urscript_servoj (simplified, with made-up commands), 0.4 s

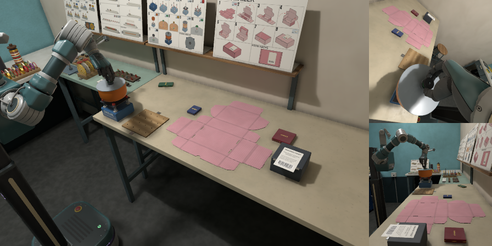R joints 127 7 -127 85 118 -103 157, 521 -56 229, 1 0 -100, -16 -99 0, 27, tips 15 25 125, 24 67 125, 6 68 125, -10 43 56, -22 42 51. Torso joints 655. Base. Camera -202 -1177 834, 60 53 -60, 60 -79 -9
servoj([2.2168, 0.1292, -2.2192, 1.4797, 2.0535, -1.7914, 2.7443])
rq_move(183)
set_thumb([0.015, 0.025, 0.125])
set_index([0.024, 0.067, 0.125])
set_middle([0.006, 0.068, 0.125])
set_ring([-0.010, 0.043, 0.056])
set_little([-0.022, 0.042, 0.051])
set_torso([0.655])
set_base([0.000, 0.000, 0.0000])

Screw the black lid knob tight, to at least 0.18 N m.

servoj([2.2670, 0.2016, -2.1864, 1.6747, 1.8547, -1.6623, 2.4974])
rq_move(165)
set_thumb([0.015, 0.021, 0.125])
set_index([0.024, 0.071, 0.125])
set_middle([0.006, 0.072, 0.125])
set_little([-0.021, 0.042, 0.051])
